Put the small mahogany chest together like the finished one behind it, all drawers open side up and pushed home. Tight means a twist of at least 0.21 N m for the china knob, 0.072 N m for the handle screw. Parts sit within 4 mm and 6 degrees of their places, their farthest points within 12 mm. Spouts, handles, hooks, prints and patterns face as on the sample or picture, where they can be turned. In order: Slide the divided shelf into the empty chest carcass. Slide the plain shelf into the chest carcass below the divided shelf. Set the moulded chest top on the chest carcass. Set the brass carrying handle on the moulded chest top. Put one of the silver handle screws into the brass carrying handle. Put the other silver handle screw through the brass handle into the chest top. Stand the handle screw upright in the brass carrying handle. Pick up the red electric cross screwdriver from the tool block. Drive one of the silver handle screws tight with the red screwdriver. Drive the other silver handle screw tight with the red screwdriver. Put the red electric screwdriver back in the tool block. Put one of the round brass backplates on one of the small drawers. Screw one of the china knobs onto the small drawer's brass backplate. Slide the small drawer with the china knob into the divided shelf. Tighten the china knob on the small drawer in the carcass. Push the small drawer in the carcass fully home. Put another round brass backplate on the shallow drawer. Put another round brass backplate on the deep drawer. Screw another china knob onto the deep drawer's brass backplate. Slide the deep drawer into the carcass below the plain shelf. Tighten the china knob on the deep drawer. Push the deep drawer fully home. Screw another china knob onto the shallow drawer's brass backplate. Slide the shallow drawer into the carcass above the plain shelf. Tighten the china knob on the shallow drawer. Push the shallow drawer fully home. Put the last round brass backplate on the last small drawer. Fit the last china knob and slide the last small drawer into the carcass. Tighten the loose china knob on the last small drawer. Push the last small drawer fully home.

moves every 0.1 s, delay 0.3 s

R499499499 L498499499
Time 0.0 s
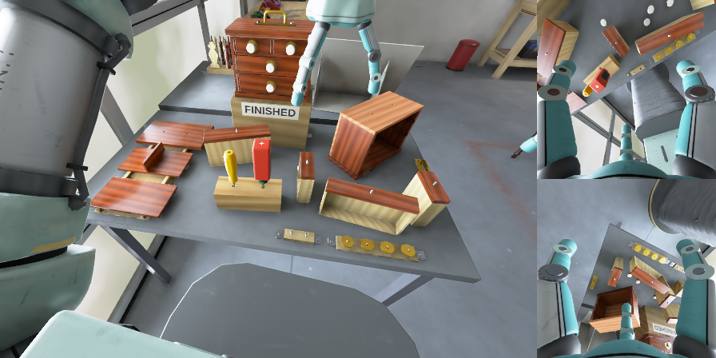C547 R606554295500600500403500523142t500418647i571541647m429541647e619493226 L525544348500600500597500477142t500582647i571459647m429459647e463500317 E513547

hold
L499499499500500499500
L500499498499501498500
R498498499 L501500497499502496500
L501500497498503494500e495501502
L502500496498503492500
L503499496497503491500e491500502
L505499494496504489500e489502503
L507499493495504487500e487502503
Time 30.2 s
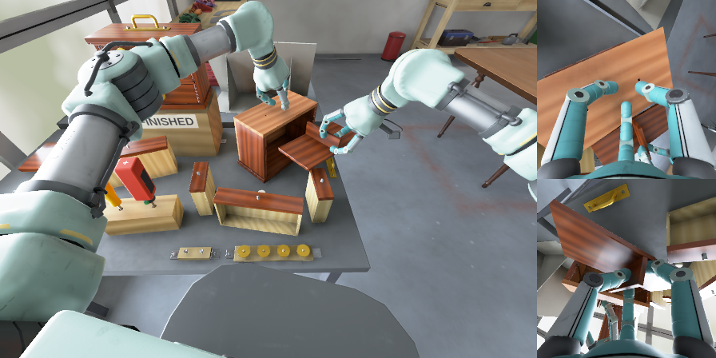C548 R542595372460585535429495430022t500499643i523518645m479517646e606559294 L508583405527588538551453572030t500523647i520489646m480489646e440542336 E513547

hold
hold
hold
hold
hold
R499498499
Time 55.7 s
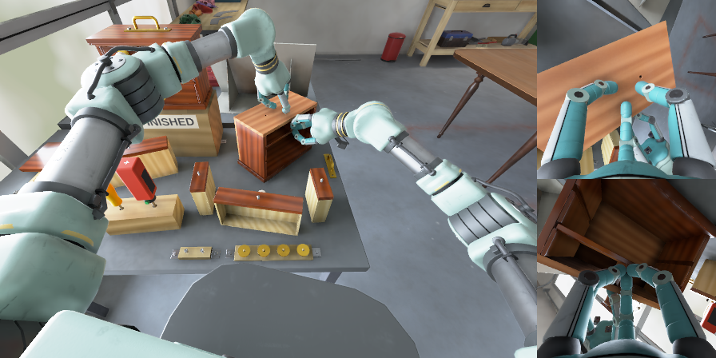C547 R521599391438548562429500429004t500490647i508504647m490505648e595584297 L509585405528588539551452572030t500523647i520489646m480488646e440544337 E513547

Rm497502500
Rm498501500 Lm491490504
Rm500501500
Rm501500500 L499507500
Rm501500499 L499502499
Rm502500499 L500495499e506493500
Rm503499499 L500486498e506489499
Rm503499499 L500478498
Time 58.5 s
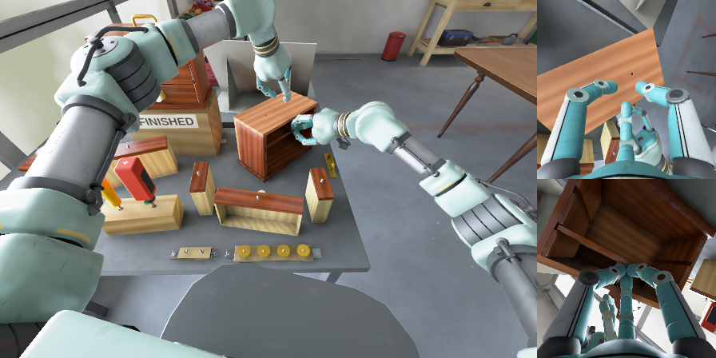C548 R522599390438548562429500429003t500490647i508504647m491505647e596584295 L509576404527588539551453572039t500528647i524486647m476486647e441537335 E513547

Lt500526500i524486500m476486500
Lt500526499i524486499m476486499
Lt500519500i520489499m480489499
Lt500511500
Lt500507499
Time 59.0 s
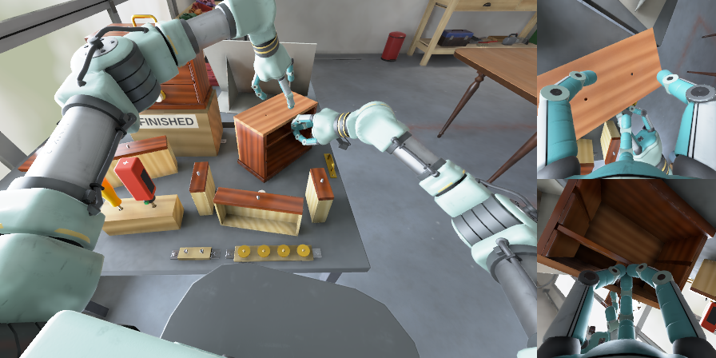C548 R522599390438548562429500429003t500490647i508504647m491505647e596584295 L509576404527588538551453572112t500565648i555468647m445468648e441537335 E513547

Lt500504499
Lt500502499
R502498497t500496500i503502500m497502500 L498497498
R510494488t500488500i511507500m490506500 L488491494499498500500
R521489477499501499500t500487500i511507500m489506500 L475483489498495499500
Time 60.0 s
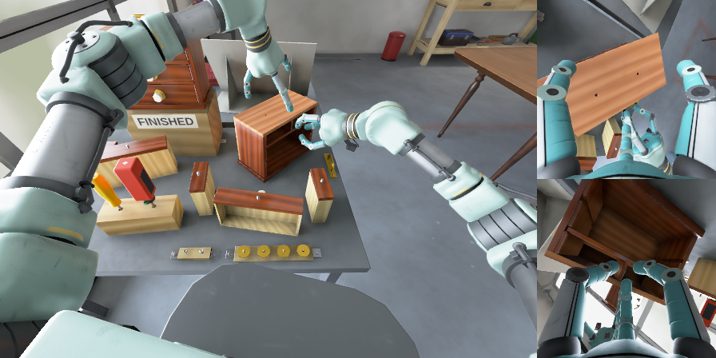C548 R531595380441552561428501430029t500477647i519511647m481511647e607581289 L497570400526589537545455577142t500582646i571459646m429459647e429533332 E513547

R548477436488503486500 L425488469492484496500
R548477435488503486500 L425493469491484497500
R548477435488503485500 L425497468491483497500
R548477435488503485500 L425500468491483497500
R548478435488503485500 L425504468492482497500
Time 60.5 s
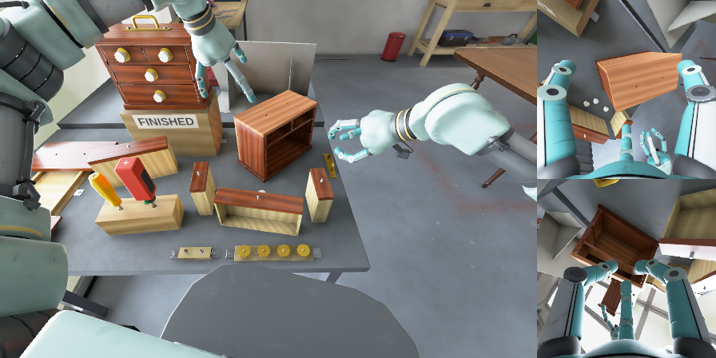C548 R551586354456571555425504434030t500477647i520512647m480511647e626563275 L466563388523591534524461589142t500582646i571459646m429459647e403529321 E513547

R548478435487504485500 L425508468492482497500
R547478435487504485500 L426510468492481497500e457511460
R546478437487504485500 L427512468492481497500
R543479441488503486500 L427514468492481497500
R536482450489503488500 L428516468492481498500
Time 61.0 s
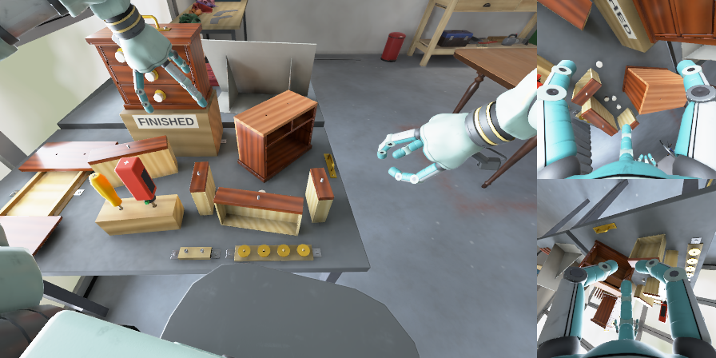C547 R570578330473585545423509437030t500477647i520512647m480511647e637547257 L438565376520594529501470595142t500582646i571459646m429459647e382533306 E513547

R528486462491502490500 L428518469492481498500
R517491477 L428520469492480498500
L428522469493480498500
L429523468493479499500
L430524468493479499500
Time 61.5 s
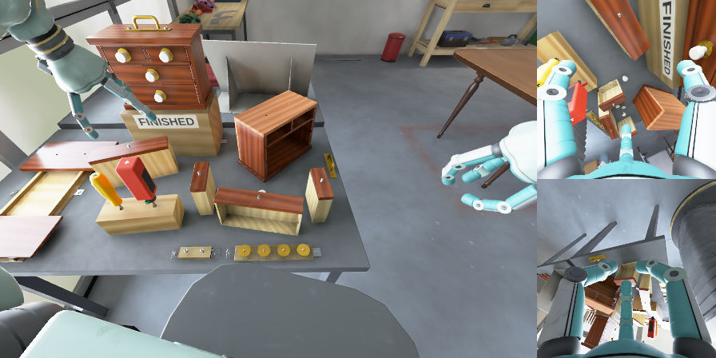C547 R586571308491594532422514439030t500477647i520512647m480511647e640538244 L404573362516596523470483594142t500582646i571459646m429459647e368542289 E513547

L431525468493479499500
L431527468493479499500
L432529468493478500500
L432530469493478500500
L433531469493477501500
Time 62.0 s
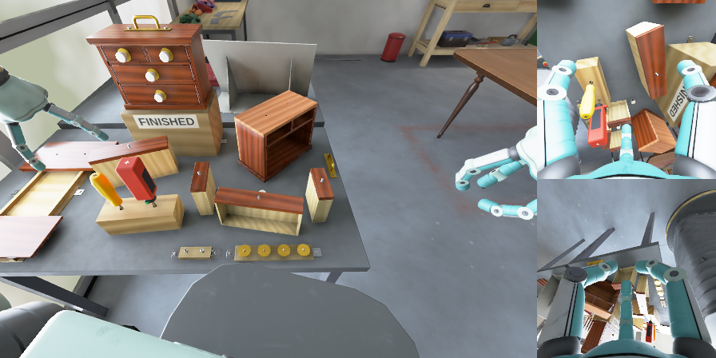C547 R587571307492595531422514438030t500477647i520512647m480511647e640538243 L374584349513598518443493582142t500582646i571459646m429459647e360552274 E513547

Re500500501 L433532469493477501500e496514483
L434533468494476501500
L435535468494476501500
L437537468494474502500
L438539469493473502500
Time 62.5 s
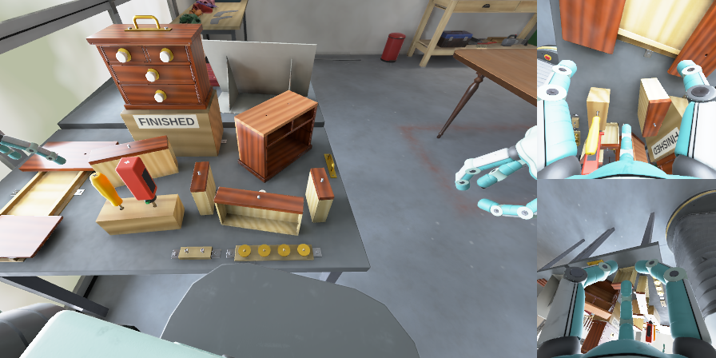C547 R587571307492595531422513438030t500477647i520512647m480511647e640538243 L348596338509599512421500561142t500582646i571459646m429459647e358559265 E513547

L443542470493472503500
L449542472494472503500
L463539477495473504500
L476532483496476504500
L489520490497484503500
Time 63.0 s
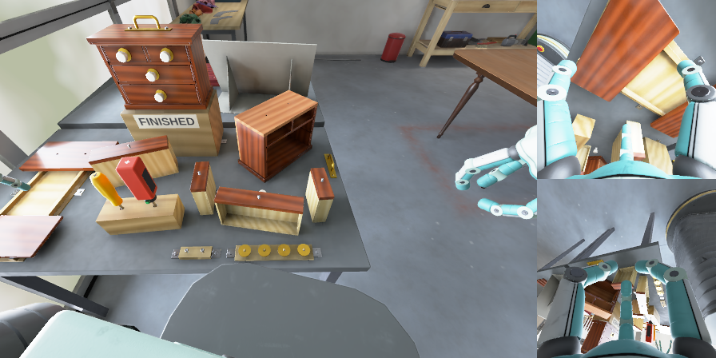C547 R587571307492595531422514438030t500477647i520512647m480511647e640538243 L320615324504600503403503523142t500582646i571459646m429459647e358560264 E513547

L496509495
hold
L501499499
hold
hold
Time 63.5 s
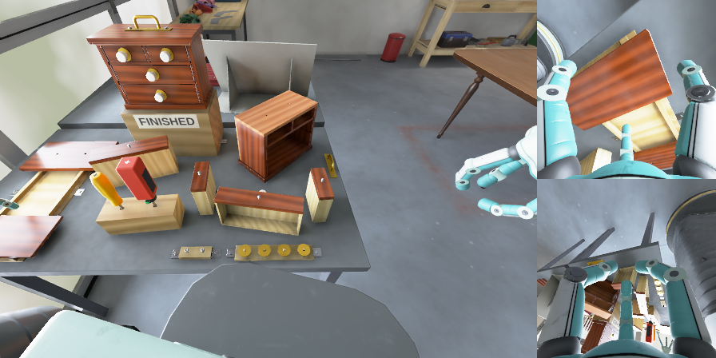C547 R587571307492595531422513438030t500477647i520512647m480511647e640538243 L313624320500600500400500501142t500582646i571459646m429459647e359559266 E513547

hold
hold
R502499498 L502498499
L503497499
hold
R501499498
L501498499
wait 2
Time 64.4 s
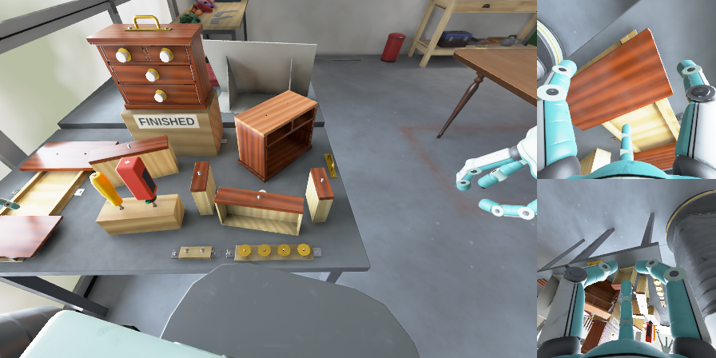C547 R588571307492595531422514438030t500477647i520512647m480511647e640538243 L314624320500600500400500501142t500582646i571459646m429459647e358560266 E513547

L501508500
L500518500
L500524500
L499521500501499500500
L500513500
hold
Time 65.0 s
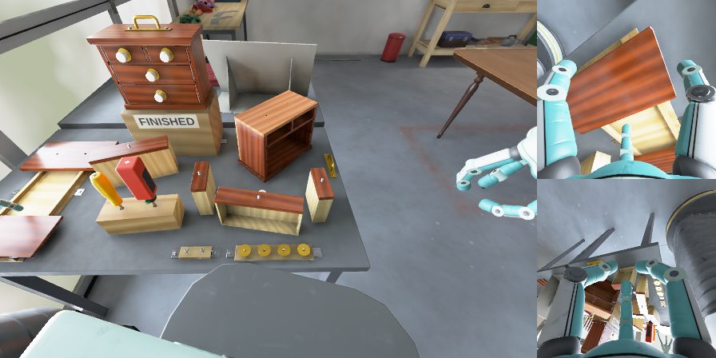C547 R588571307492595531422514438030t500477647i520512647m480511647e640538243 L314630320500600499400500501142t500582646i571459646m429459647e359559267 E513547

hold
hold
Lt500495500i496502500m504502500
Lt500494500i495503500
Lt500494500i495502500m504502500
Lt500496500i501499500m504502500
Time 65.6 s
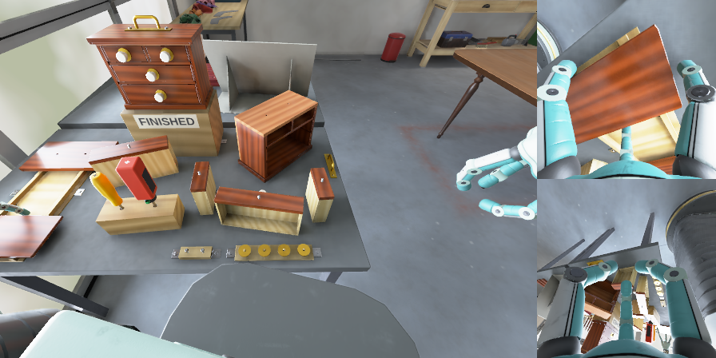C547 R588571307492595531422514438030t500477647i520512647m480511647e640538243 L314633320500600500400500500142t500581646i570460647m430460647e359559268 E513547

Lt500497500m499500500
L501498498t500497500m499499500
Lt500497500
Lt500497500
hold
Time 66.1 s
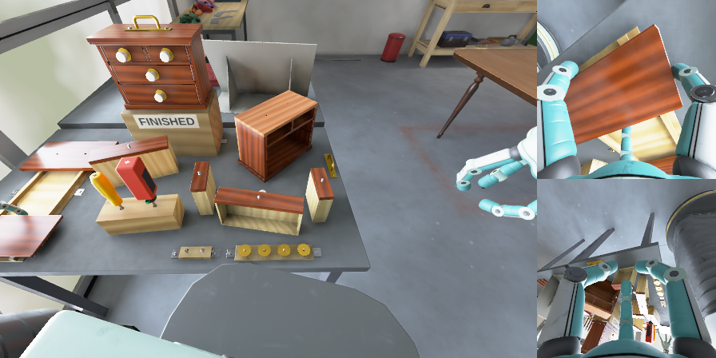C547 R588571307492595531422514438030t500477647i520512647m480511647e640538243 L314633320500600500400500500138t500573646i569460646m433461647e359559268 E513547

Lt500498500
hold
hold
hold
Lt500501501i495503502m505503502
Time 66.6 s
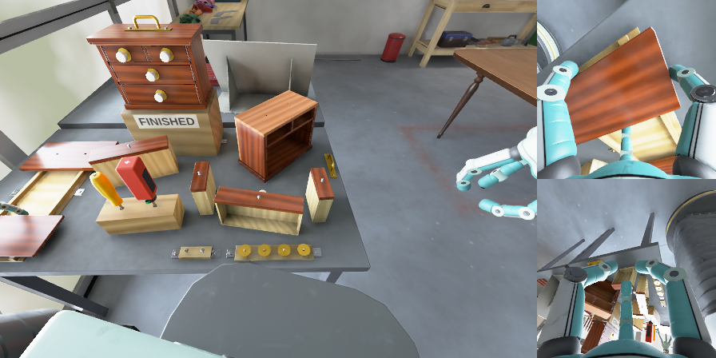C547 R588571307492595531422514438030t500477647i520512647m480511647e640538243 L314633320500600500400500500136t500570646i569460646m433461647e359559268 E513547

Lt500493502i485508504m514508504
Lt500486502i476514505m523514504
Lt500484502i475514504m525514504
Lm524511503
Li476510503m525509503
Li476509504
hold
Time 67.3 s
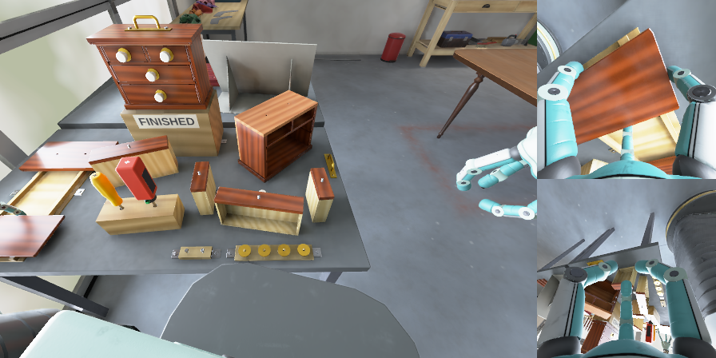C547 R588571307492595531422514438030t500477647i520512647m480511647e640538243 L314633320500600500400500500125t500566648i565466648m436466648e359559268 E513547

hold
R497505507495505505500t500495500i504502500m496503500 Li475508504m525509503
R492510516491510511500 L501497499
R488515523486517518500 L501489499
R487516525485523521500i502501500m498501500 L502479501
R487515523485528523500 L504467507t500489501i474509504m526508503
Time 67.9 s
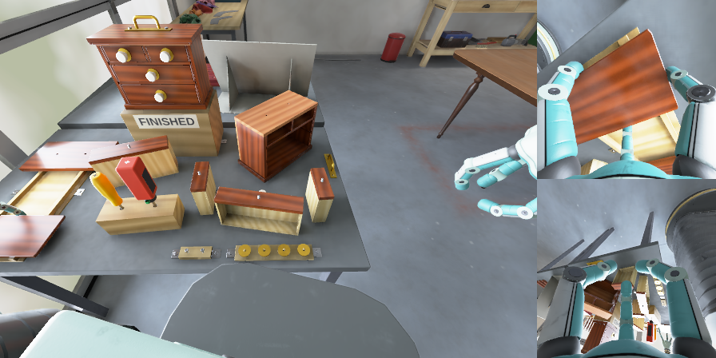C547 R586572309489596527419507441036t500473647i522513647m478513647e640538246 L314633320500600500400500500125t500565648i565464648m436465648e359559268 E513547

R488513520485530522500 L508459514500499500500
R489511516485531522500 L514454525500498500500
R489510515484532521500 L519453532500496500500
R490509513483532520500 L525454535500496500500i473508504m526508503
R490509512483532519500 L529455535500495500500
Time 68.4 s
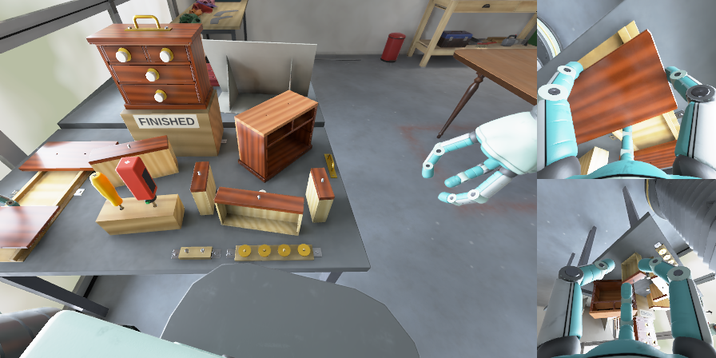C547 R580579318467593514407470478040t500472647i524514647m476514647e638541253 L316621325500600500400500499125t500564648i565464648m436465648e359558269 E513547

R491508510482532519500 L534456533500495500500
R491507508482532519500 L538458531500495500500m527507503
R492507507481531519500e501505499 L542460529500495500500
R492506507480530519500 L545462527500494499500
R492506507479530519500 L547464525500494499500t500491501i473507504m526507503
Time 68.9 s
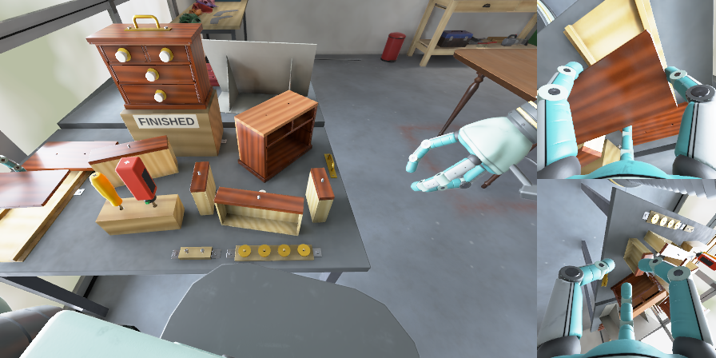C547 R575583323447584512421446531040t500472647i524514647m476514647e638545254 L327603339500600500400500492125t500564649i565464648m436465648e362552278 E513547

R492506507478530519500 L549467523500494499500e509482515
R492507506477529518500 L552469522500494500500m527507503
R493507505476528518500 L553470520500494500500t500491500
R493506504476527519500 L555471518500494500500
R494505504476527519500 L556473516500494499500m527507503
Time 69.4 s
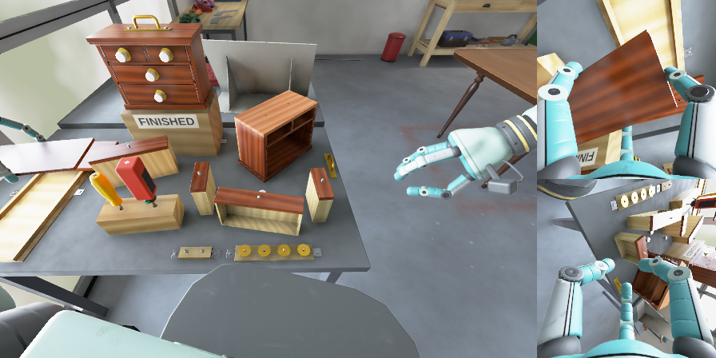C547 R570586327430570515465449578040t500472647i524514647m476514647e638548253 L349588351499600500401499483125t500564649i565463648m437464648e365546284 E513547

R494506504475526520500 L557475514500493499500t500492501
R494505504475526520500e502518497 L558477513500493499500
R493506504474525520500e501526495 L559478512500493500500i472507504m527507503
R494505503474524520500e502531493 L560480511500494500500
R494505503473523521500e501534493 L561481510500494499500m527506503
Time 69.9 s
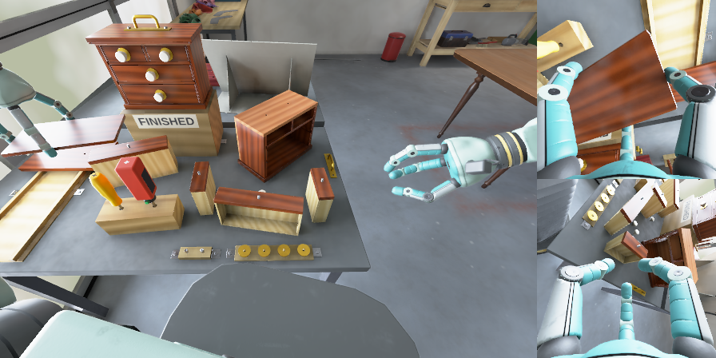C547 R567588330420557520506474596040t500472647i524514647m476514647e639552251 L370578358499600500403500475125t500564648i565463648m437464648e369539290 E513547

R494505502473523522500e500532493 L561482509500494499500t500493501
R494505502473522522500e500532490 L562484507500494499500t500493500
R494505502473522523500e499531490 L562486506500494500500m528506503
R495505502473521523500e498531490 L563487504501493499500i472507503
R494505502473521524500e497532489 L563488503501493499500
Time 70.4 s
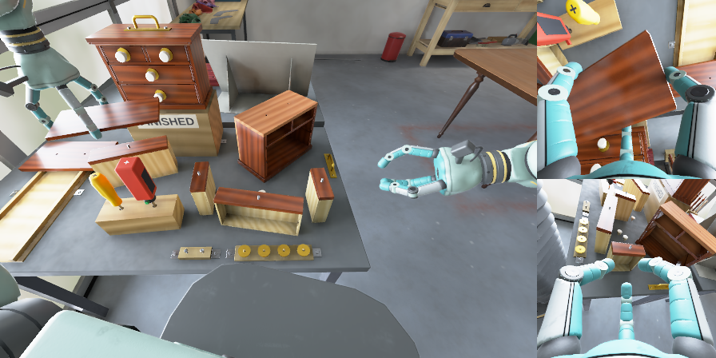C547 R564590332414541530540520589040t500472647i524514647m476514647e640565248 L395571363499600500406499466125t500564649i565463648m437464648e376530297 E513547

R495505502474520525500e496532488 L563490502500494499500t500494501
R494504501474520525500e495532487 L563491501500494499500i471506504
R495505501475519526500e494532487 L563493500500494500500
R494505501475519527500e494529487 L563495499500494500500
R494506500476518528500e494527486 L563497498500494500500
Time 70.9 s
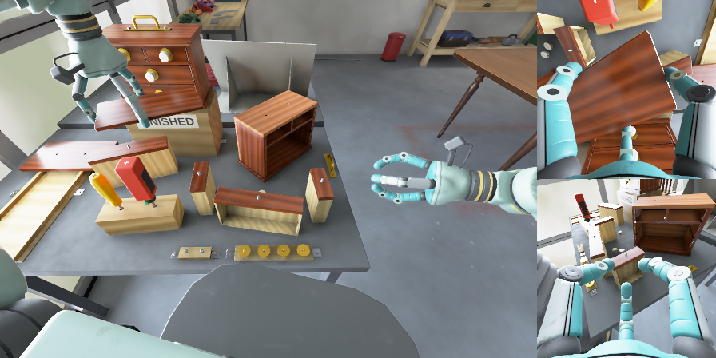C547 R562592333413525543548565559040t500472647i524514647m476514647e639578242 L421567365499600500410500457126t500564648i565463648m437463648e386522305 E513547

R493505500477518528500e494525486 L563498497500494499500t500495500
R492506499478518529500e493524486 L562499495501494499500
R491506498480518528500e493522487 L562501494501494499500
R490507496483515525500e493521489 L562503492501494499500m529506503
R490507495487511520500 L562505491500494499500
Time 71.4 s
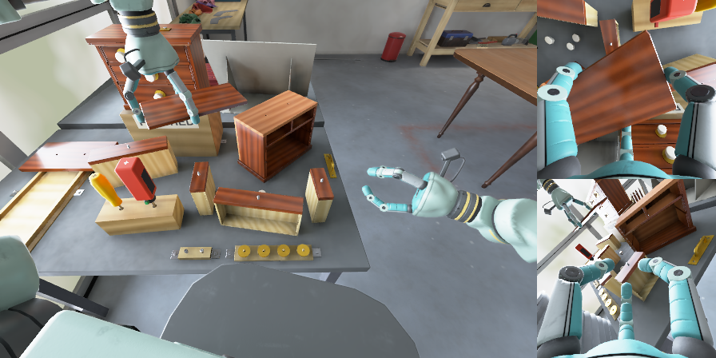C547 R559595335420509560525595519040t500472647i524514647m476514647e636589235 L448567364499600500414499449126t500564648i565462648m437463648e400514313 E513547

R492505496493507512500 L561506489500494499500m529505503
R496502497497503506500 L561508488500494499500
R498500498 L560511486500494499500t500496501i470506504
L559514485500494500500
L557516483501495500500
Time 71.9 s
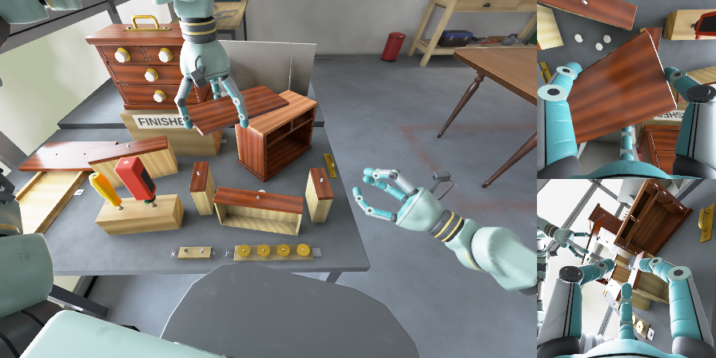C547 R556597334430501571501600500040t500472647i524514647m476514647e634595232 L474569361499600500419500442126t500563648i565462648m437463648e417509319 E513547

L556518481501495500500t500496500i470505503
L554521479501495499500e545500508
L550521478500495499500
L534516484
L517508491
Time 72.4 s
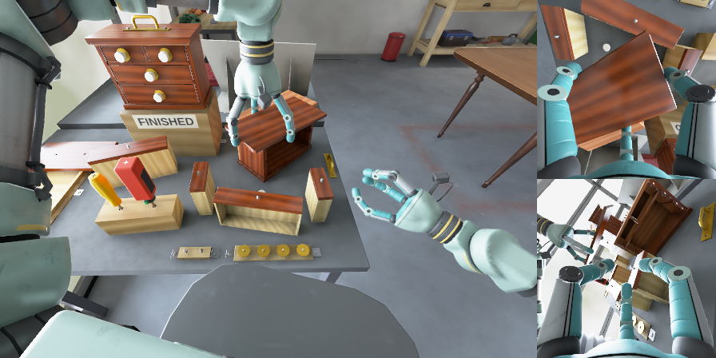C547 R556597334429500571500600500040t500472647i524514647m476514647e634595232 L498577354499600500424499435126t500563648i565462648m437463648e436508324 E513547

L504501497
hold
hold
hold
hold
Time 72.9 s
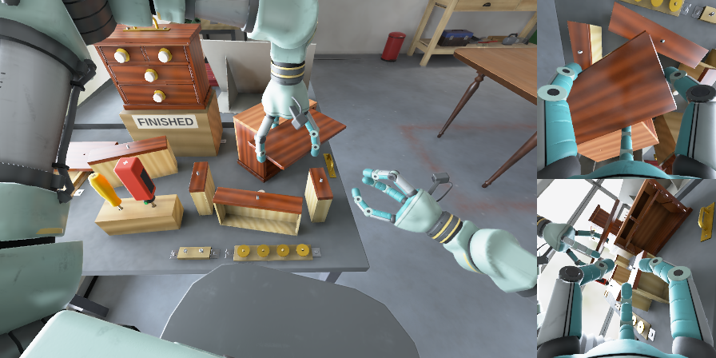C547 R556597334429500571500600500040t500472647i524514647m476514647e634595232 L507581350499600500426499433126t500563648i565462648m436463648e443508325 E513547

hold
R497498500 L497499500
hold
hold
hold
Li470506503
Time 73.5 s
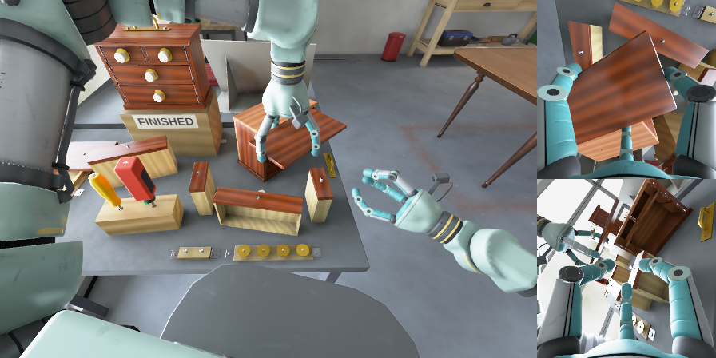C547 R556597334429500571500600500040t500472647i524514647m476514647e634595232 L507581350499600500426500433126t500563648i565462648m436463648e443508325 E513547

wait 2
L514508490501498499500
L529519481501497499500
L540530473500496500500
L541534470500496500500
L535532473m529506503
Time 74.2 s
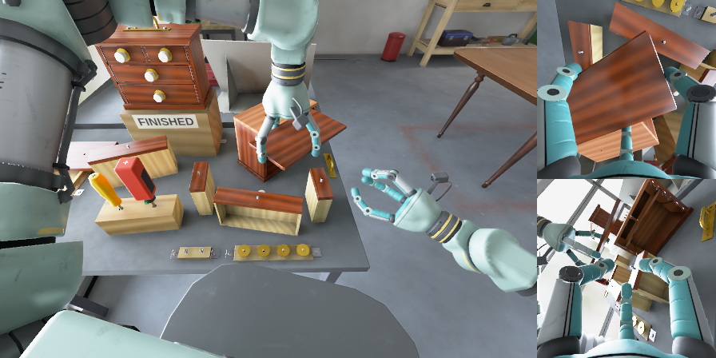C547 R556597334429500571500600500040t500472647i524514647m476514647e634595232 L511584348500600501427500432126t500563648i565462648m436463648e446509325 E513547

L527526476500498499500
L515516484
L506507492500499499500
hold
hold
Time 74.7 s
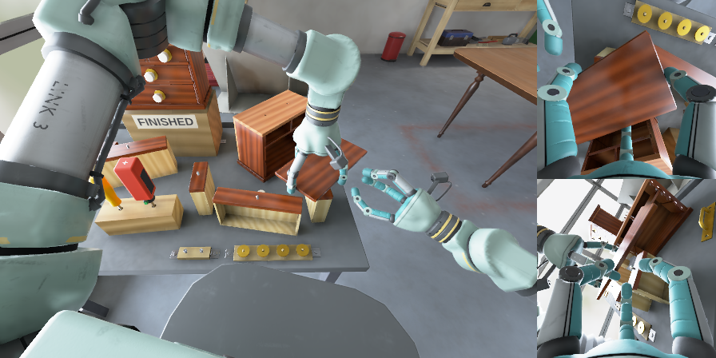C547 R555597334429500571500600500040t500472647i524514647m476514647e634595232 L525596338499600500430500429126t500563648i565462648m436463648e459513326 E513547

L499498499
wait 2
R496495504498500499500
R493492509497499497500
R490490514497499496500
R488493515497499497500
R486496515
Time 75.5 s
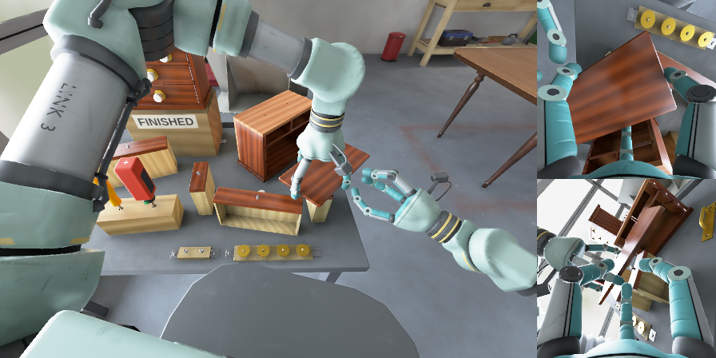C547 R555597335429501571501600499040t500472647i524514647m476514647e635592235 L525597337500600500430500429126t500563648i565462648m436463648e460513326 E513547

R484498515
R482498515 Li471507503
R481499515 Li474509503m533503503
R484499511500500500500m495500503 Lt500497500i477510503m536502504
R488498507m491501504 Li477512502m539501504
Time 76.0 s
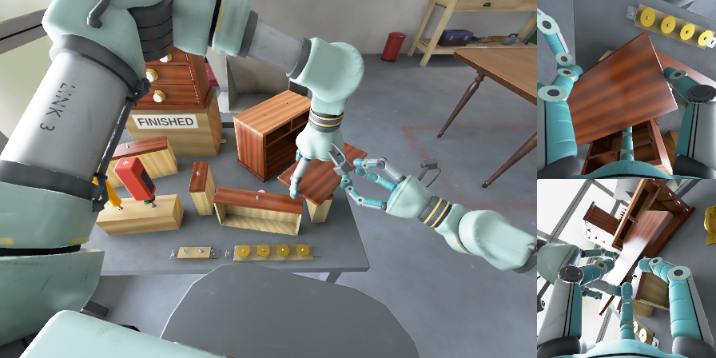C547 R550595341429506570504600496038t500472647i524514647m479514645e635584245 L525597338499600501431500428126t500563648i560460648m432465647e460513326 E513547

R492497504m487502506 Lt500492501i486515502m532510506
Rm485503507
Rm483503508 Li487510502m534508506
Rm481504508 Li487504501m536505506
Rt500513501i494497500m495503499 Li488502501m537503506
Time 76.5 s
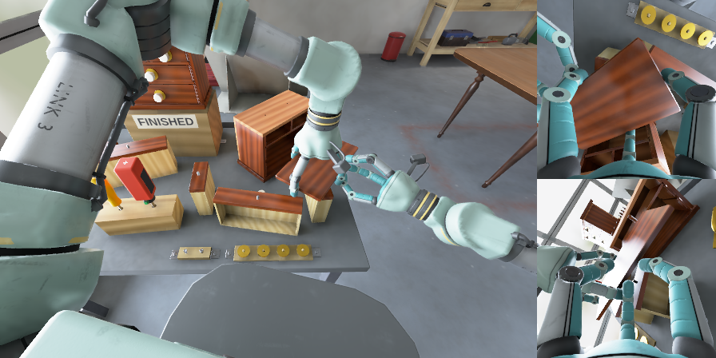C547 R548595344428507570505600495034t500472647i524514647m485512642e635583249 L524597338499600501432500426120t500559649i554469650m424470645e459513326 E513547

Rt500519497m492505498 Lt500493500i488501501
Rt500520495i495497500m492505498 Li487502501
R493498500t500521492i494496500m489506501 Lt500495500i484504501m536502506
Ri491494499m493503502 Li483506501
Ri489494498m500499502 Lm536501506
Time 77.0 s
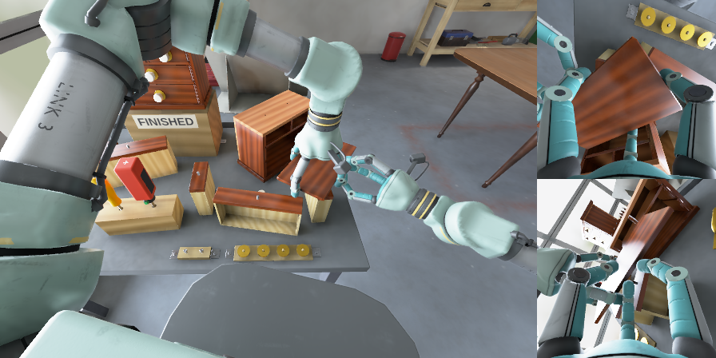C547 R548595344429507570504600495023t500489645i522513647m482514639e635583249 L525597338499600501432500427119t500558649i555465650m425471645e460513326 E513547

Rt500504498i487494497m504497501 Lt500496500m537501506
Ri486495496m505496501 Lm537500506
Ri486496496 Lt500496500
Rt500499500i490499496 Lt500497500
Rt500500499i496503499
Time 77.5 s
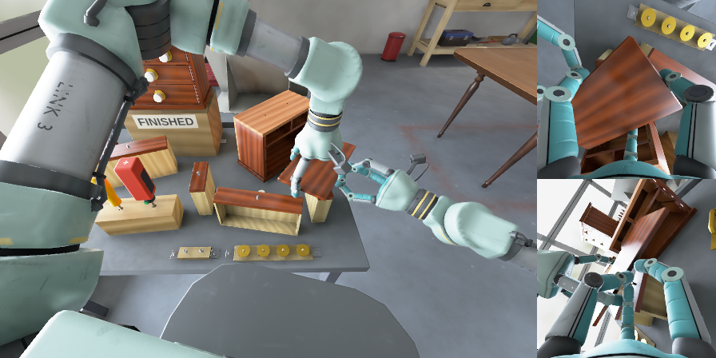C547 R548596344430507571504600495017t500504639i518509647m479516641e635583249 L525597338500600501432500426119t500558649i554465650m425471645e459513326 E513547

Rt500501498i503506501 Li482506501m537499506
Rt500501499i509509503
Rt500499501i515510505 Lt500499501i482505502m538499506
Rt500498503i518509506m498497501 Li487503501m529503506
Rt500498502i518504505m496495501 L502499496t499500500i495501501m508501503
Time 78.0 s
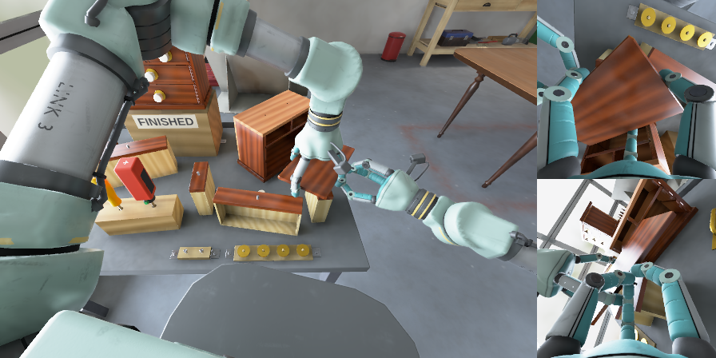C547 R548595344429507570505600495014t500506636i513510644m483515642e635583249 L525597338499600501432500427118t500557649i555466650m426471645e460513326 E513547

Ri514499504m493493501 Lt500501499i500501500m499499500
Ri506494503m491492500 Lt500502499i502499500m499497500
Ri496491501m491491500 Lt500504500i505498500m500497501
Rt500501499i494492500m498498500 Lt500505501i508496501m501497502
Rt500503496i496494500m501500500 Lt500517500i516491498m505496503
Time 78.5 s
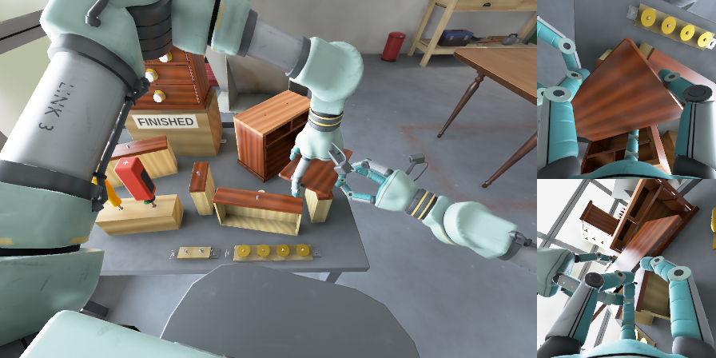C547 R547596344429507570505600495024t500504639i530514649m482514642e634583250 L525597338500600501431500427120t500558649i552467650m421472643e460513326 E513547

Rt500502497m501501502 Lt500517499i521487495m507493502
Rt500502497m499499504 Lt500514498i523485492m507493502
Rt500502497m498497504 Lt500507498i523484490m505494501
Rt500502497m496498504 Li522483488
Rm495498503 Lt500502499i520483487
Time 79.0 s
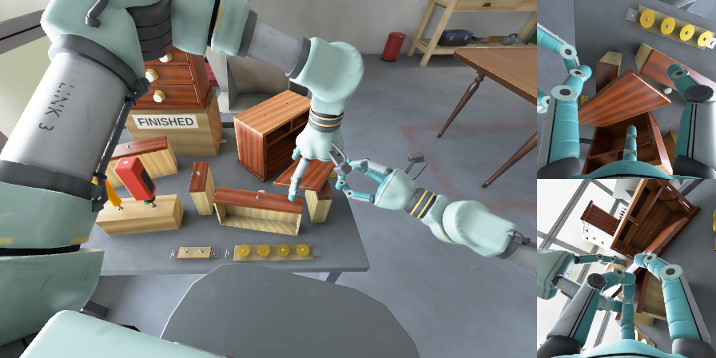C547 R547595345428506570505600496019t500506636i527505650m485513642e634583250 L525597337500600500430500429135t500576648i560468652m425464646e460513326 E513547

Rt500500499 Li520482486m501499500
Lt500501500i520482486
L502497499t500501500i519481486
Rm493499502 L502489499i519481486
Rt500500501 L503480499i519480486
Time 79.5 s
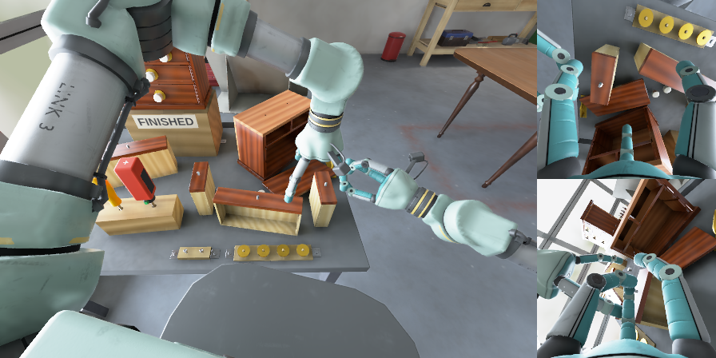C547 R547595345428507569505600496018t500508632i527505650m489512645e634583250 L525597337499600500429500429142t500581647i568465649m429459647e460513326 E513547

L503473499i518480486
Rt500499501 L500474499i497501502
L498482498i487511510
Rt500501498 L498490499i486512510
Rt500501497 Li491508506
